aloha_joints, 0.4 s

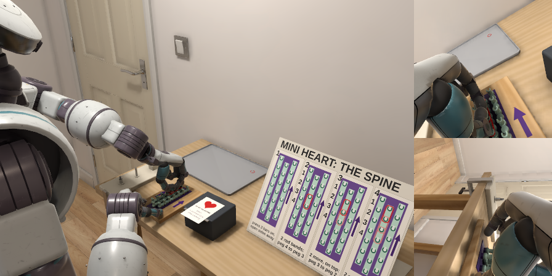R joints 25 14 -50 127 12 -54 -62, 463 191 29, 76 20 -62, -20 98 7, 43, tips 13 15 151, 21 103 153, 8 55 93. L joints 79 63 -84 131 21 -75 91, 580 224 42, 6 -4 -100, -97 -22 -4, 0, tips 25 -49 134, 29 -63 135, 9 -55 83. Torso joints 475. Camera 20 -893 832, 48 76 -44, 83 -55 -5
[1.371, 1.105, -1.466, 2.282, 0.375, -1.315, 1.588, 0.00, 0.025, -0.049, 0.134, 0.029, -0.063, 0.135, 0.009, -0.055, 0.083, 0.441, 0.248, -0.880, 2.215, 0.218, -0.934, -1.087, 0.36, 0.013, 0.015, 0.151, 0.021, 0.103, 0.153, 0.008, 0.055, 0.093, 0.475]

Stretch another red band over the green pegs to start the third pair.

[1.392, 1.111, -1.494, 2.294, 0.374, -1.287, 1.564, 0.00, 0.026, -0.060, 0.128, 0.030, -0.053, 0.128, 0.009, -0.055, 0.079, 0.448, 0.249, -0.882, 2.191, 0.228, -0.945, -1.089, 0.35, 0.023, 0.015, 0.152, 0.026, 0.099, 0.154, 0.009, 0.055, 0.093, 0.474]
